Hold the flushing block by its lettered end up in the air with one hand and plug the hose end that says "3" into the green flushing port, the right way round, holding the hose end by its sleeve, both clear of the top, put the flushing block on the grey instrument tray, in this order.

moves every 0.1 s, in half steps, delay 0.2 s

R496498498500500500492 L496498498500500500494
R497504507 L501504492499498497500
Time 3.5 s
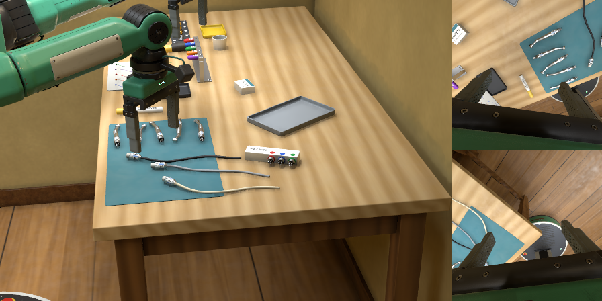C528 R462660566500600501448501415110e382617518 L474652709501600500447500415110e414638769

R495512520502502501491 L511514481498498495494
R494524539501504503500 L523530462494496489500
R491536555503504503492e512510518 L534546443492494483494e517506490
R489544568503504503500e526526531 L541554433491492481500e522504486
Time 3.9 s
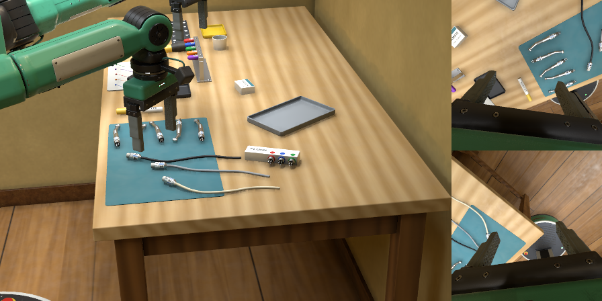C528 R461662569499600501447501415093e382618519 L476654706503600499448501414098e414638769

R490546570505506504491 L545556428490490478494e523496484
R490548572504506506500 L545558428490490478500e523490484
R490544570503506503491 L545556428490492478494
R490544570503506503500 L544556430490492478500
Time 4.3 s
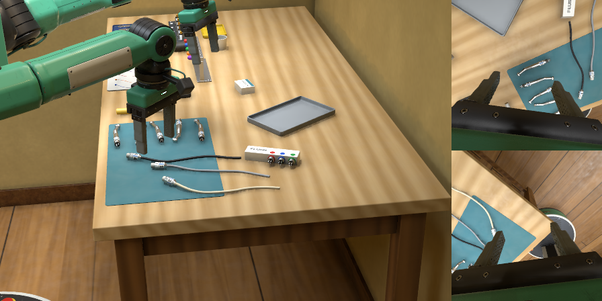C528 R460672583496600504444501417076e387623524 L486667692518598493454502411086e418638766

R488546571505504504492 L545556428488490477494e534472473
R489546569505504504500 L545556428488490477500
R490546570505506504491 L543556427488490477494
R490548570505506504500 L544558430489490480500e550456452
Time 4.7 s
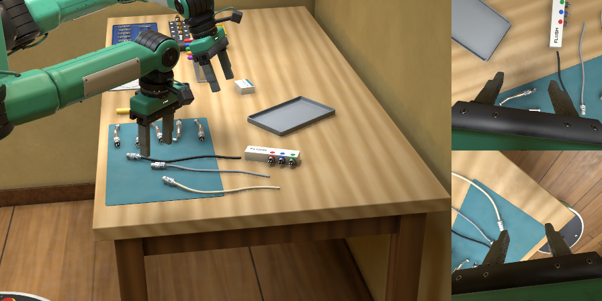C528 R458682599493600506441500420059e392628532 L496679677533594489461503408074e425633762

R492546571503506503494 L545556433489490480496e556420438
R490544570503506503500 L548552432491490476500e560410424
R489542568505506504500 L545550435490492478500e563424408
R491538559 L536546444490492483500e557448412
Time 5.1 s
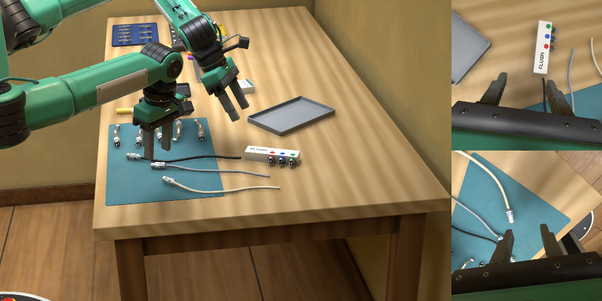C528 R457692614489599509437500422044e396635542 L507692662548586485468502405064e436623752

R494526543502502501500 L525532459493494486500e543466429
R493514525502502501500 L511518476e525482454
Le511490476
L499498497
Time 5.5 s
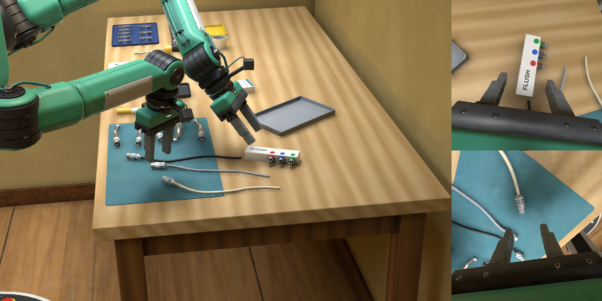C528 R456700626487599511435500424044e398641552 L514701651559579483472500404064e448610733

R498496499
hold
hold
L496496500
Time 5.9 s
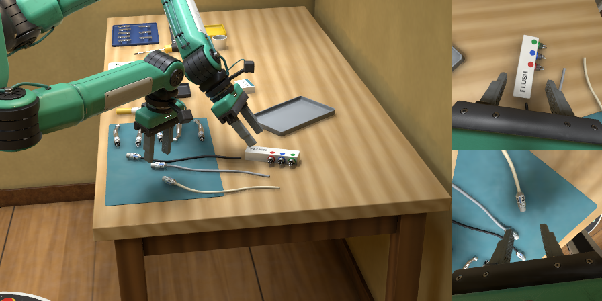C528 R456700626487598512434500424044e398641552 L515701651559579483472500404064e448609733

R495496498 L496494500
L496494500
hold
hold
R498500499500500500497 L498498499499500497494
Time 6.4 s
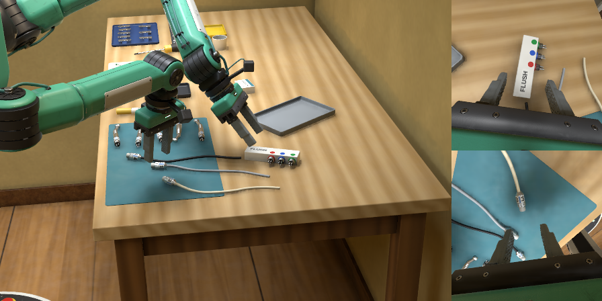C528 R455700626487598512434500424044e398641551 L514701651559579483472500404064e448609733

R501504498503500503500 L502502501
R504512495506500507500 L504510500500500500495
R511522490510500511500 L509520500e514498478
R516528488514502517493 L510528498500502500496e517490468
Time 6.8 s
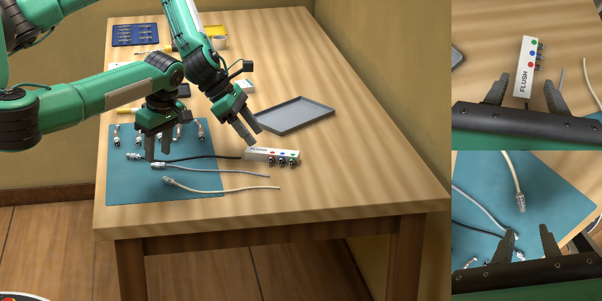C528 R456700626486598512434500424041e398641552 L515701651560578483472500404058e448610733

R519532487516502518500 L507526499e514496473
R519534487514500517500 L504522502e511508485
R514528489511500514500 L499514502e508510493
R507520494509500509500 L497506501e506506492
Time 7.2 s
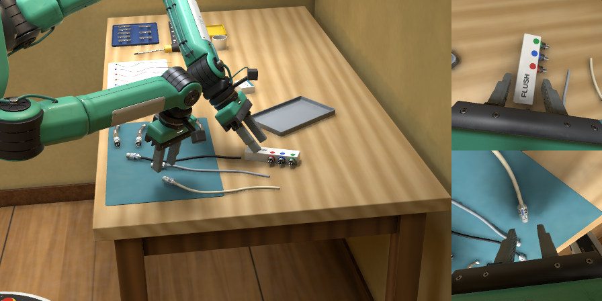C528 R459706623475594522434500425034e398648555 L517707651559579482471500404050e451609728

R501510494 L496502498e504500491
R497502497
hold
hold
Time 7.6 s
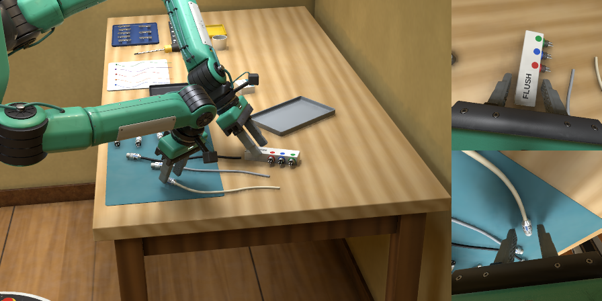C528 R462711622468591528434500425034e398652560 L517709651559579482471500404050e451610728

R497504501500502500493 L497504501500500500494
R496510500 L497510501e507494484
R496512498 L496512498e510492478
R497510497 L496508498e509494480
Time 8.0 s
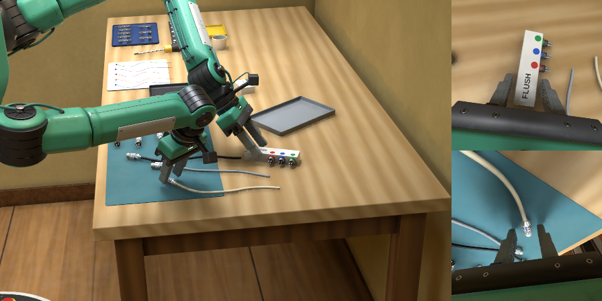C528 R462712622468591528434500425034e398653560 L517710651559579482471500404044e451610727

L496506500
R496500500 L497500501
hold
R498498499500500500473 L498496499500500500460
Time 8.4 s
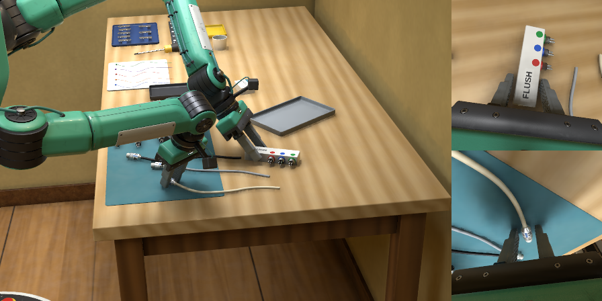C528 R462715621468591528433500425027e398654560 L517712651559579482471500404044e453609725

L498496499500500500460
L498496499500500500465
hold
hold
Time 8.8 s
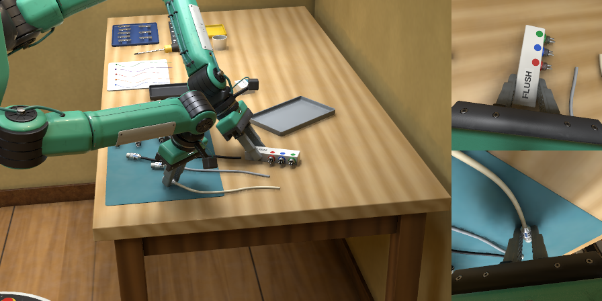C528 R462715621468591528433500425015e398654560 L517712651559579482471500404034e453609725

hold
R498480499502502496500 L496482500
R501458498504506491500 L495466498501500503500
R509430495507512485500 L488442492502498505500
R517412490511518481500 L482424487503496508500
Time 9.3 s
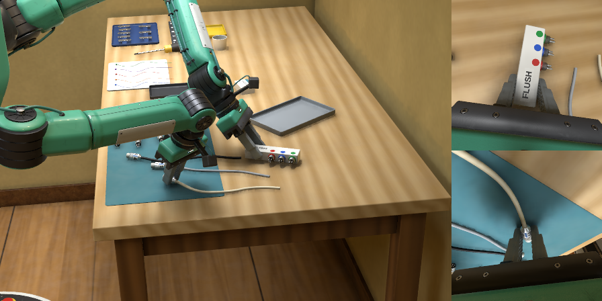C528 R462712621470591529432501426014e398653559 L517711651558579482471500404034e452608725

R525402487515524476500 L476416485505494509500
R528404486516524474500 L473416481505496509500
R529410484515524476500 L471416481504496511500
R532420483513524475500 L471418481504496511500
